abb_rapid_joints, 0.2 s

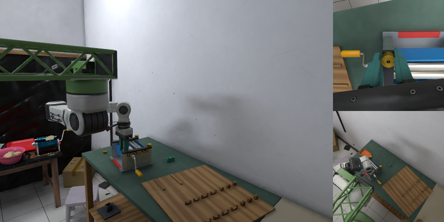R joints -94 84 90 131 -86 -93 -33, 589 152 133, 0 0 -100, 7 100 0, 25. Torso joints 354. Base. Camera -2 -701 569, 72 67 -21, 69 -73 4
MoveAbsJ [-94.1,84.5,89.9,131.1,-85.7,-93.4,-33.0], vmax, fine, tool0;
g_MoveTo 24.6;
Set_torso [353.6];
Set_base [0.0,0.0,0.0];

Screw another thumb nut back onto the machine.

MoveAbsJ [-94.1,85.6,90.4,131.0,-86.4,-92.3,-6.0], vmax, fine, tool0;
g_MoveTo 0.2;
